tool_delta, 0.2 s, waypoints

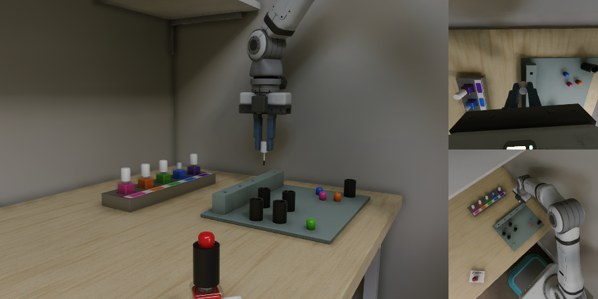R 94 117 887, 0 100 1, 89 0 -45, 17. Camera 225, 0 14 99, 100 -1 0

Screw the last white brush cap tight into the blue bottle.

R483462498500500482483
